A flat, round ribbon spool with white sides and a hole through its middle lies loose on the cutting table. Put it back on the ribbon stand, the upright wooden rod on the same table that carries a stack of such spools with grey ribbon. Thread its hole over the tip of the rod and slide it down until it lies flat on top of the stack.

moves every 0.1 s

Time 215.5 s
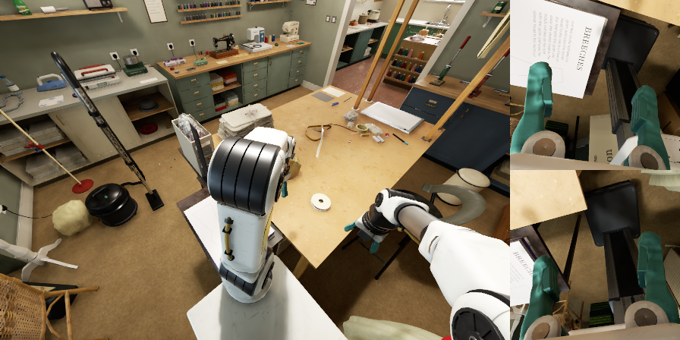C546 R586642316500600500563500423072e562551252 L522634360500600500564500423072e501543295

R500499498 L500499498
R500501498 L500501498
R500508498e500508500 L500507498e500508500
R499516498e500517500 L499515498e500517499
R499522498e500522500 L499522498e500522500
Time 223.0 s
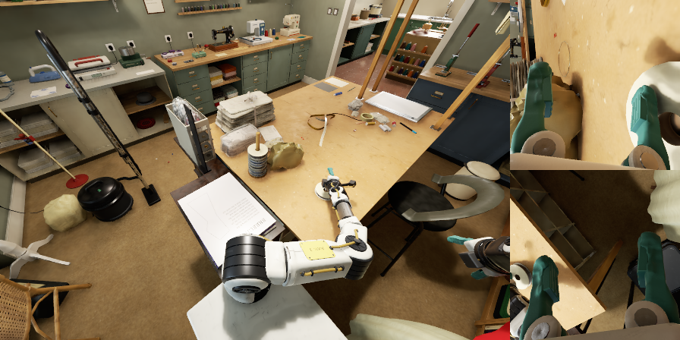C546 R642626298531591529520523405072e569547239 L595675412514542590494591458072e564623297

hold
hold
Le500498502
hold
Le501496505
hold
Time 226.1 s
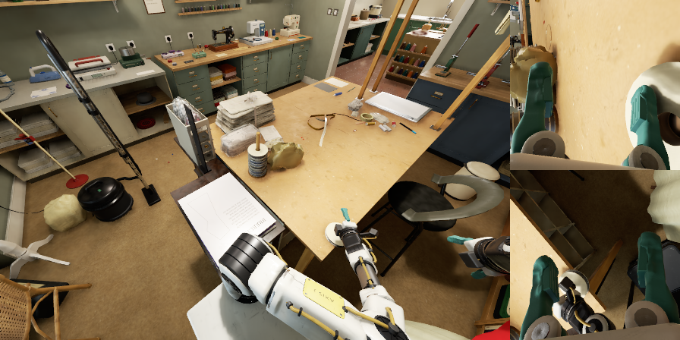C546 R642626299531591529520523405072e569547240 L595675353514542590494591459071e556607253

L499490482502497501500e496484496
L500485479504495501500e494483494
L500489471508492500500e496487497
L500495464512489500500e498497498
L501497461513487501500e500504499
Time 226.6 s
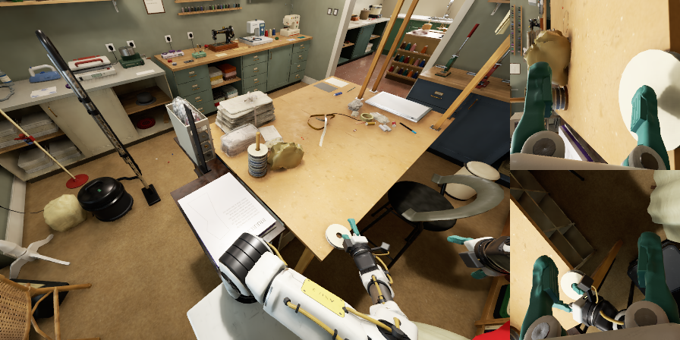C546 R642626299531591529520523405072e569547240 L596671339502529596498596471072e554600251

L500498470510490501500e502507501
L499499486e501506500
hold
hold
hold
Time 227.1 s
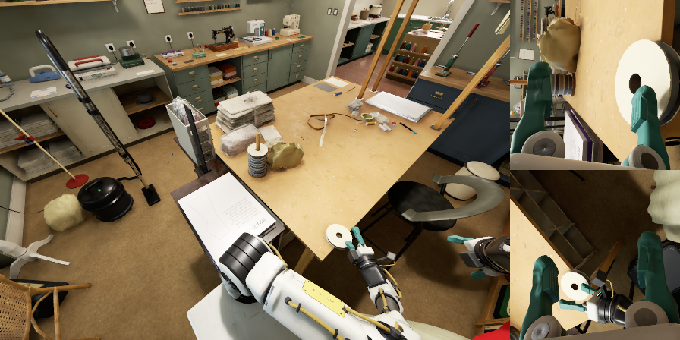C546 R642626299531591529520523405072e569547240 L596671333495523597499597477072e554602250

L498499500500500500491
hold
hold
hold
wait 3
L504501498497502499500
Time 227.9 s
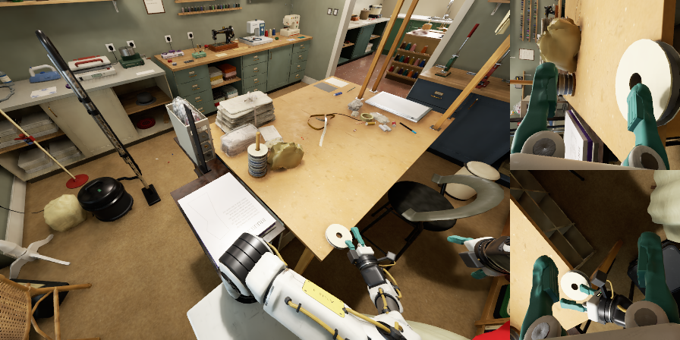C546 R642626299531591529520523405072e569547240 L596671333495524597499597476063e553602250

L509503496494505498503e501490504
L515504494492508498500e501487505
L518505492490509497505e501487505
L520505491489510497500e500488504
L521505491488511497504e499489503
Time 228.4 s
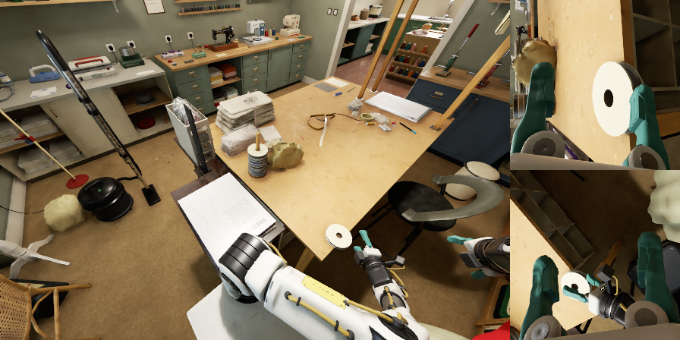C546 R642626299531591529520523405072e569547240 L605674329511539591498592461070e554597252

L521505491488512497500e499490503
L521505490488512496500
L519505490489511496500
L518504491490510497500
L515503493491508498500
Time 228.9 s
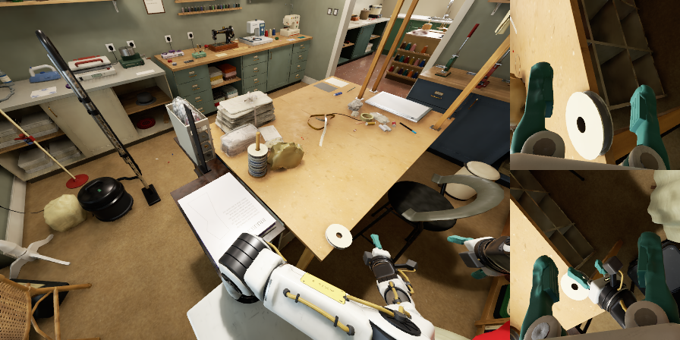C546 R642626299531591529520523405072e569547240 L616676325530555578494583444070e554593254

L511502495493506498500
hold
hold
L499499500
hold
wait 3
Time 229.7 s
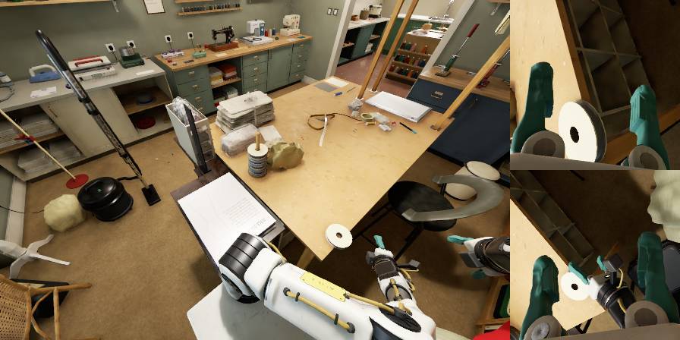C546 R642626299531591529520523405072e569547240 L619677324534558575493580441070e554592255

L498499501
hold
hold
L499500500
hold
hold
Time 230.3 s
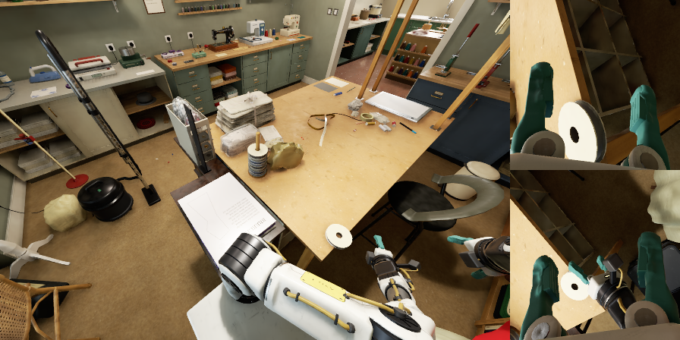C546 R642626299531591529520523405072e569547240 L618677324534558575493580441070e554592255

L499500500499501500500
L499503497498501501500
L499509493495502502500
L500517487492504503500e502504501
L502524480488506503500e503506501
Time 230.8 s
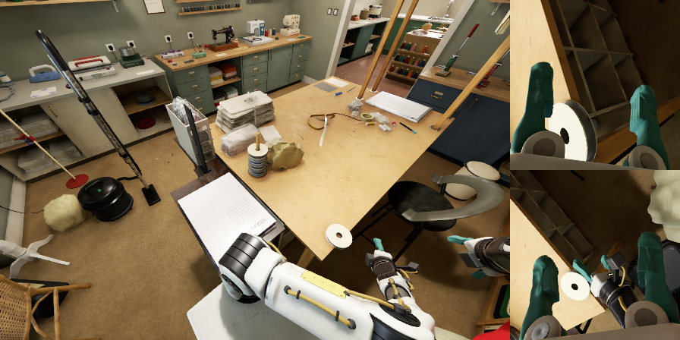C546 R642626299531591529520523405072e569547240 L619681321534563569489576436070e555592255

L505529473485508503500e504505504
L508531467483510501500e505506506
L513531462481512499500e506508507
L518527458480514495500
L523520457482515490500e506506509
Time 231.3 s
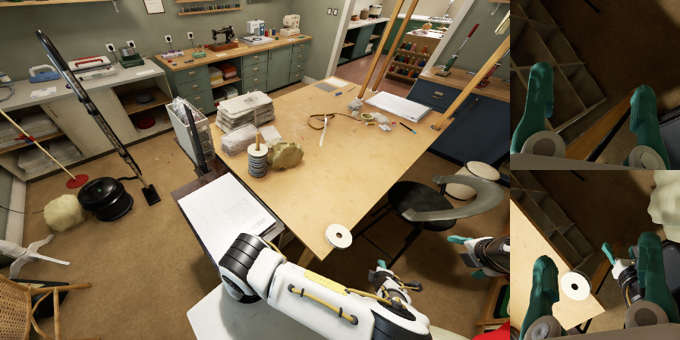C546 R642626299531591529520523405072e569547240 L624696306543579544477556421070e557596258

L528511459485514485500e506506510
L532501466489512479500e507507512
L534491477495508475500e508508514
L531483492501502473500e507509513
L525477508508495473500e507510513
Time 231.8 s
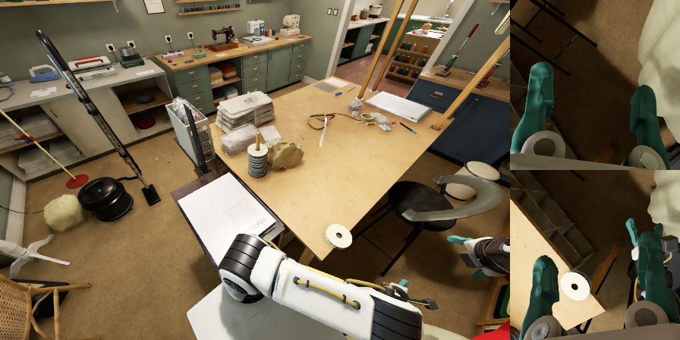C546 R642626299531591529520523405072e569547240 L642698289576561520480552417070e560601263

L515475524515488475500e506510513
L502476537520480481500e507513514
L489480546524473487500e505516511
L475483550526468494500e504517509
L462488549526464501500e504519509
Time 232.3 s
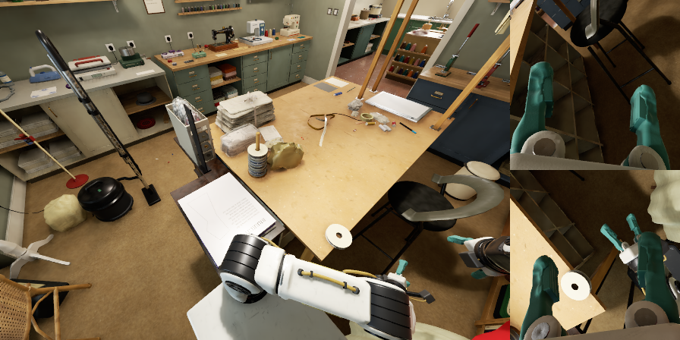C546 R642626299531591529520523405072e569547240 L641687308573523564525579444070e563607269

Re500502500 L451494544524461508500e503522509
L445498534520461513500e502523508
L442501524516462515500e500524506
L443503515512463517500e498523505
L447504506508467518500e499522506
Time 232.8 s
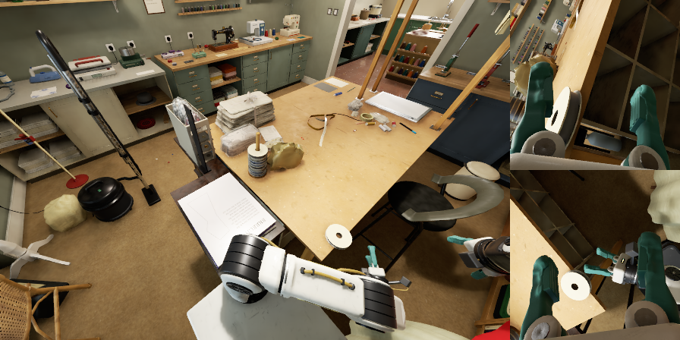C546 R642626299531591529520523405072e569547240 L614686324514505599524597492070e563618272

L454504500504471517500e499519505
L462504497502476515500e498516505
L471503496501482512500e498513504
L481502496500488508500e499510504
L490500498500494504500e499505501
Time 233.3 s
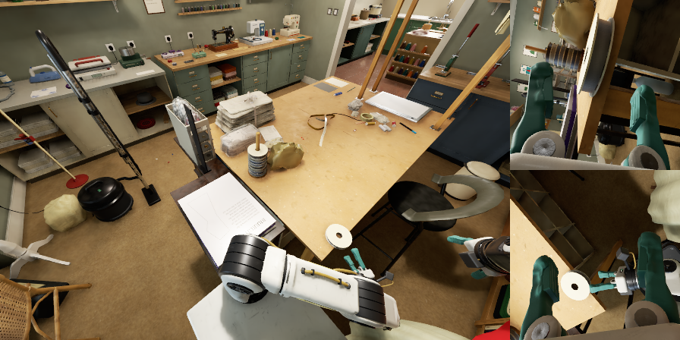C546 R642626299531591529520523405072e569547240 L597688322476500597501600500070e563624274

hold
hold
hold
L496499507500499499489
L494499515500499499475
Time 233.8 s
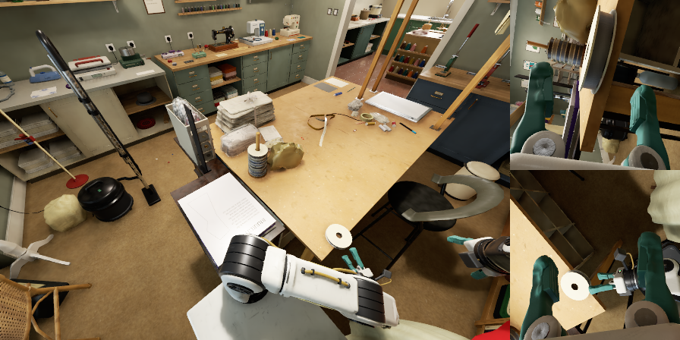C546 R642626299531591529520523405072e569547240 L595689324473500596500600500069e563624274

L494499519
L494499519500500500474
L494499517
L495499513
L497499507
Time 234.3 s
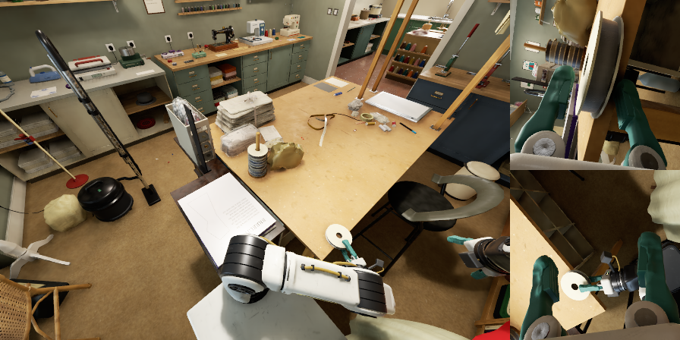C546 R642626299531591529520523405072e569547240 L593689332473500596500600500036e564622278

hold
hold
L499499500500500500464
hold
hold
hold
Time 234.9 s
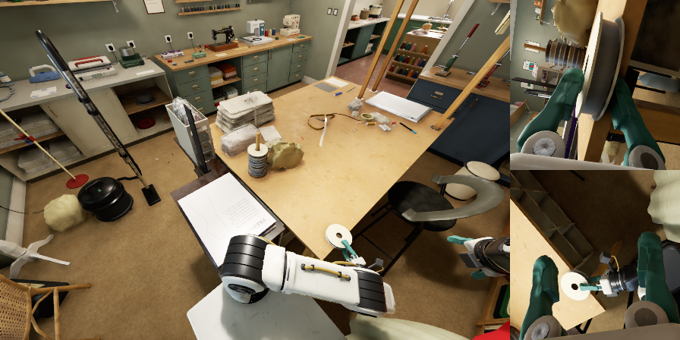C546 R642626299531591529520523405072e569547240 L593688332473500596500600500020e564622278

hold
hold
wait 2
L498487500
L497475502
L491466509500499500500
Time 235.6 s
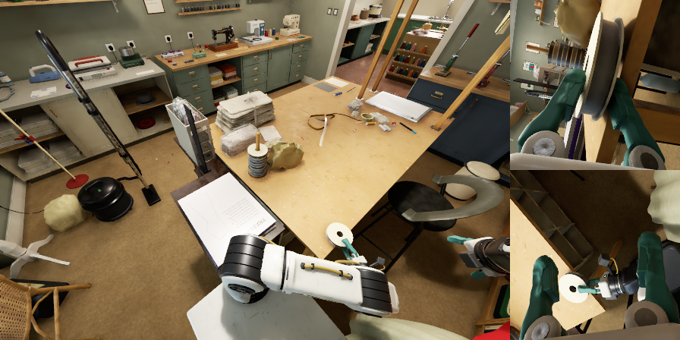C546 R642626299531591529520523405072e569547240 L593685333473500596500600500017e565616277

L483463518e501460501
L475465526e499461502
L471468531500498500500e497463506
L469469534e496467509
L468469534500498500500
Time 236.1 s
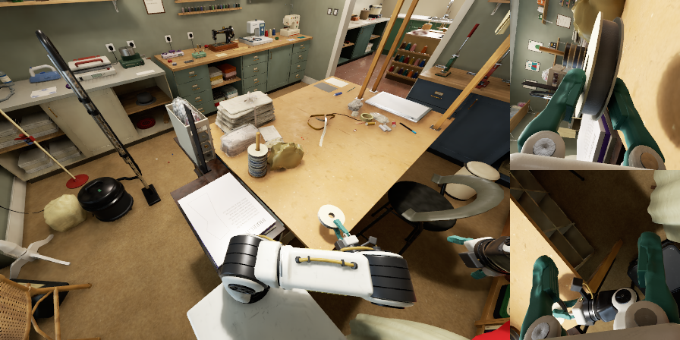C546 R642626299531591529520523405072e569547240 L581667346472500596500600500017e564596279

L468469534500498500500
L468469534
L468469534501498500500
L468469534501498500500e490476510
L469469534e489477510
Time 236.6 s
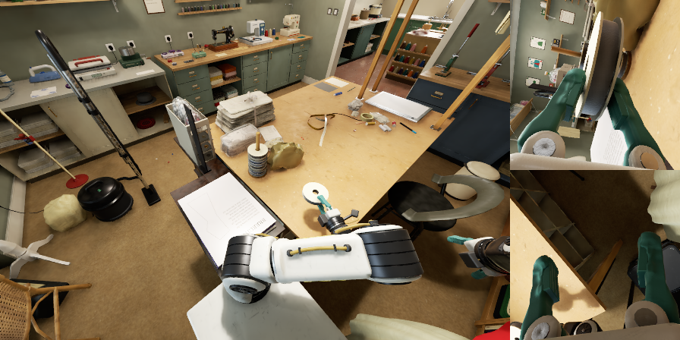C546 R642626299531591529520523405072e569547239 L565651364470500595500600500017e559580285

L469470534500498500500e489478511
L469470534
L469469533
L469470533500499500500
L469470533
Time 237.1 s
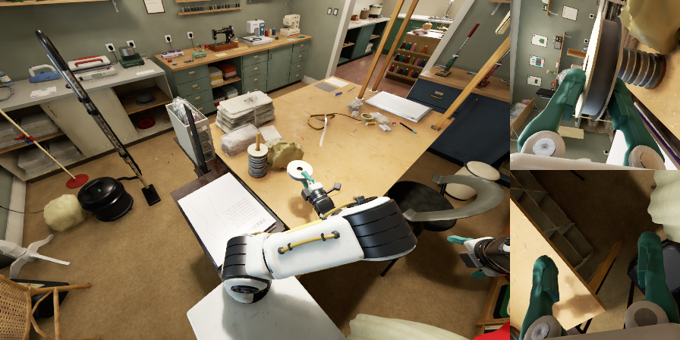C546 R642626299531591529520523405072e569547239 L550637380468500595500600499017e552569292

L469470533501499499500
L469469533501499499500
L469470534500499500500
L468472534500499500500
L467480536501499500500
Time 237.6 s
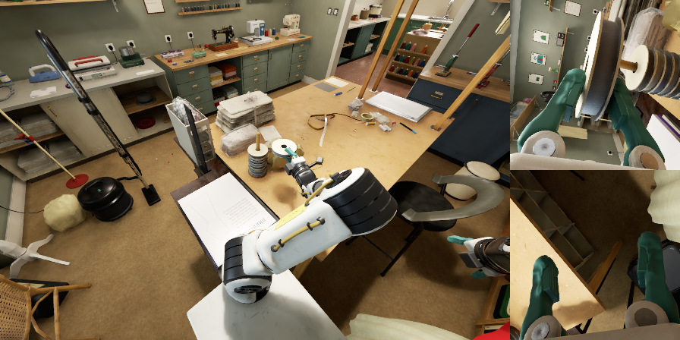C546 R642626299531591529520523405072e569547239 L533621400465501594500600499017e544561299

L465488538
L464494539
L465497539500500500500
L467499535
L471499531
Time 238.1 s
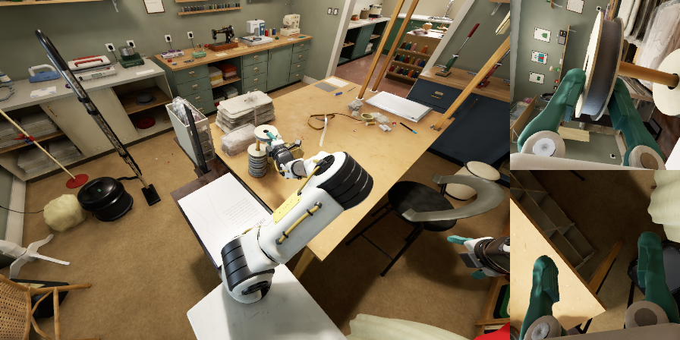C546 R642626298531591529520523405072e569547239 L516618418464500593500600500017e543565313

L477498524500500500500
L484499516
L492499508
hold
L500498499500500500500
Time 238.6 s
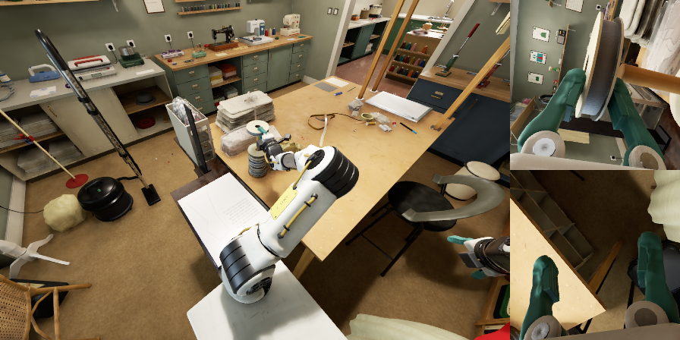C546 R642626298531591529520523405072e569547239 L507618428464500593500600500017e541568320

hold
hold
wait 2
L501498497
hold
hold
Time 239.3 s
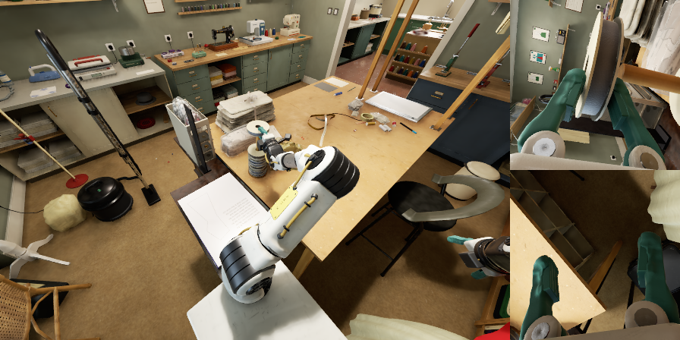C546 R642626298531591529520523405072e569547239 L507617428464500593500600500017e541568320

L500499499
hold
hold
L500500499
L500502500
L500503500
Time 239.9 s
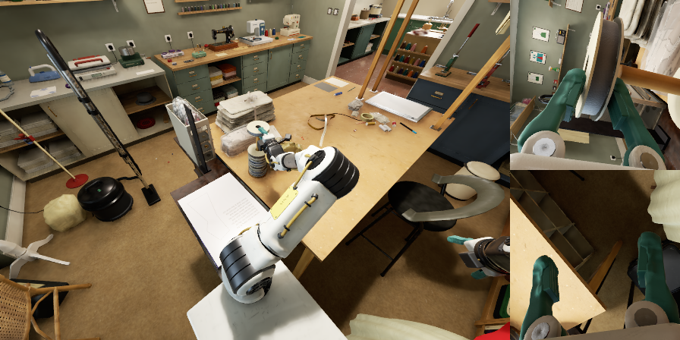C546 R642626298531591529520523405072e569547239 L508618428464500593500600500017e542569320

L500504500
L500505499
L499505498
L499505498
L499505498
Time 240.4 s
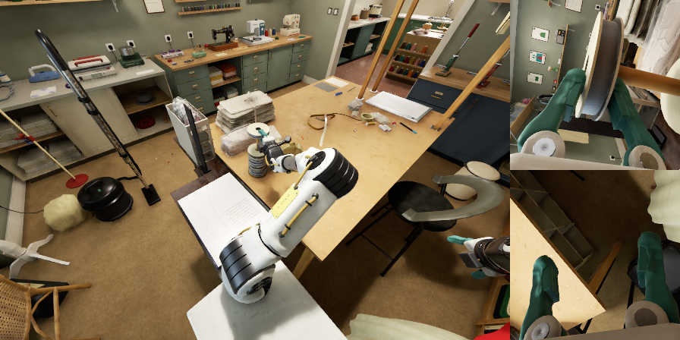C546 R642626298531591529520523405072e569547239 L508621428464500593500600500017e542571321

L500505499
L500504499
L500503499
hold
L499499498
